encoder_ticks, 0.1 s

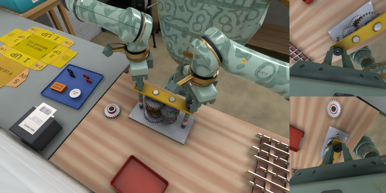R joints 84 30 -84 112 -136 114 96, 406 -93 177, 0 1 -100, -80 -60 -1, 27. L joints 74 28 -73 112 122 -129 -100, 404 94 176, 0 0 -100, -72 -69 0, 27. Torso joints 390. Base. Camera 726 120 625, -50 -30 -81, -49 87 -2
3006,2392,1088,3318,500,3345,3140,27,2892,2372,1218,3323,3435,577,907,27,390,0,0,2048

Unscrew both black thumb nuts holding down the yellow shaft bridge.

3050,2394,1038,3320,558,3288,2846,0,2940,2385,1163,3326,3418,656,1194,0,390,0,0,2048
